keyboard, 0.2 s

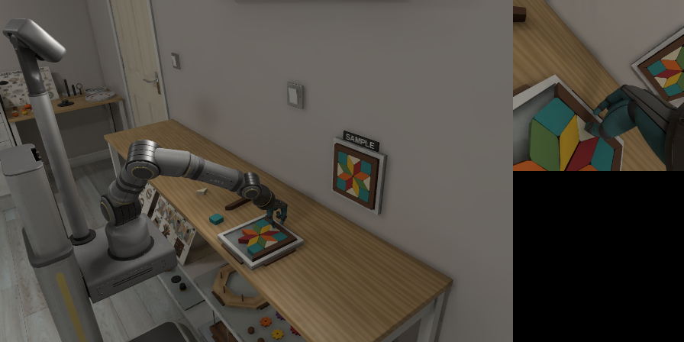R 35 725 1068, 1 100 1, 83 -1 56, 10, tips 14 24 104, 13 55 106, 5 38 53. Base. Camera 764, -2 44 90, 100 5 0

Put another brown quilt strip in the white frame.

> r9 z7 thumb 0 -4 0 index 0 6 0 middle 0 -1 3
